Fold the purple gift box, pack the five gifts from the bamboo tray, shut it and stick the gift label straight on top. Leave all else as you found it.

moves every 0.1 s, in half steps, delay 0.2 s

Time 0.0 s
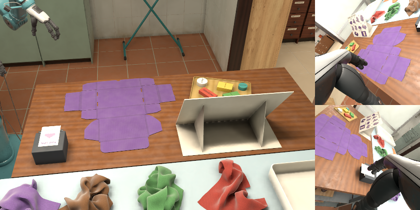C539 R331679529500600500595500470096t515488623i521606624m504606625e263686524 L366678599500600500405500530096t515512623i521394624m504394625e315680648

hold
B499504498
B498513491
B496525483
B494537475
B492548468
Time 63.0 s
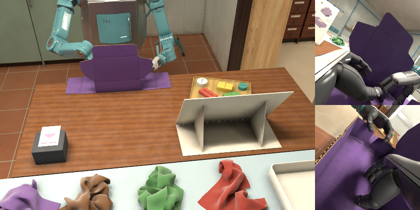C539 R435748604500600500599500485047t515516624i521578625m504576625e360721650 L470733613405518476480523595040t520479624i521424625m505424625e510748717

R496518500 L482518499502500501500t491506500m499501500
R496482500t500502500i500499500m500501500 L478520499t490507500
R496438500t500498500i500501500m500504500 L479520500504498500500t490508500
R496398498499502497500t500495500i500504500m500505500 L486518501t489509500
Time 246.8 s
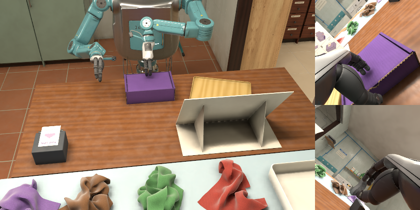C539 R430715567510553416507415447024t515527624i521566625m504566625e381737673 L484727605500600500489500599058t515490624i521417625m504418625e555684629

L567492482497536501500t500491500i500505500m500505500
L568496480496538503500t500498500i500505500m500505500e598498547
L567496482496538503500t500498500i500503500m500502500
L567496482497536501500t500501500i500501500m500501500
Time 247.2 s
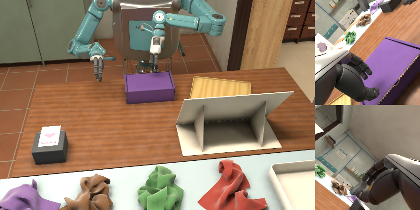C539 R430715567511553416507415447024t515527624i521566625m504566625e381737673 L497719601499600497514503599030t515475624i521430625m504431625e576680636

L567498482497536501500t501494499i500504499m500502499
L568498480496538503500t501500500i500501500m500501500
L568496480496538503500t500495499i500504499m500502499
L567496482497538501500t500500501i500499501m500500501
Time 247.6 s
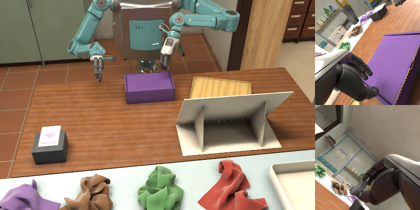C539 R430715567511553416507415447024t515527624i521566625m504566625e381737673 L511718597497600496540505592024t515473624i521434625m504434625e592681648

L567496482496538500500t500498500i500501500m500501500
L564498483496534500500t500493499i500504499m500502500
L541498488497522501500t500501500i500499500m500499500
hold
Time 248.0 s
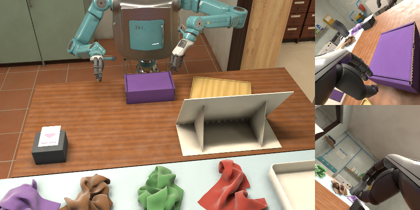C539 R430715567511553416507415447024t515527624i521566625m504566625e381737673 L523717594495600494560508579023t515472624i521434625m504434625e600681656

L500500500
hold
hold
B500496501
